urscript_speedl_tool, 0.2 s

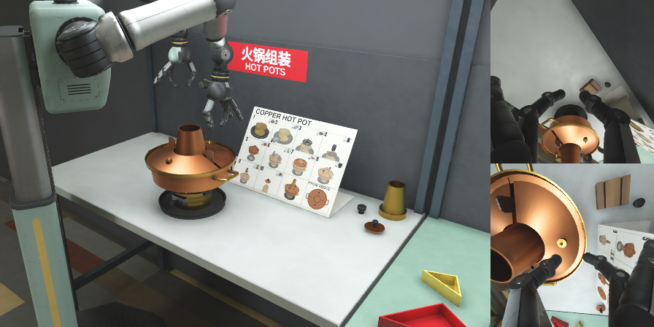R -95 492 1453, -9 99 -10, 63 14 76, 33, tips 0 -26 145, 23 103 129, 0 25 147, -23 102 129. L -246 425 1743, 1 100 0, 99 -1 12, 21, tips 0 20 145, 23 -102 129, 0 -19 146, -23 -103 129. Base. Camera 748, 0 40 92, 100 -1 0

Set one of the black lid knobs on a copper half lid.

speedl(in_tool([0.003, -0.001, -0.002, 0.00, 0.00, 0.00]), a=5) # right
rq_move(187) # right
set_thumb([0.000, 0.000, 0.000]) # right
set_index([0.000, 0.000, 0.000]) # right
set_middle([0.000, 0.000, 0.000]) # right
set_ring([0.000, 0.000, 0.000]) # right
speedl(in_tool([-0.002, -0.004, -0.002, 0.00, 0.00, 0.00]), a=5) # left
rq_move(211) # left
set_thumb([0.000, 0.000, 0.000]) # left
set_index([0.000, 0.000, 0.000]) # left
set_middle([0.000, 0.000, 0.000]) # left
set_ring([0.000, 0.000, 0.000]) # left
set_base([0.025, -0.018, 0.15])
